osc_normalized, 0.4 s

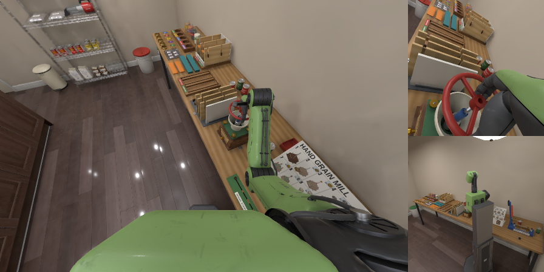R 589 -198 273, -1 -3 -100, 99 -10 0, 77, tips 16 0 125, 24 92 125, 7 93 125, -10 43 56. Base. Head 0 58. Camera 120 0 803, 53 0 -85, 0 -100 0

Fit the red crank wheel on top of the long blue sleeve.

[-0.004, -0.002, -0.095, 0.004, -0.008, 0.016, -0.30, 0.000, 0.000, 0.000, 0.000, 0.000, 0.000, 0.000, 0.000, 0.000, 0.000, 0.000, 0.000, 0.000, 0.000, 0.000, 0.000, 0.000]
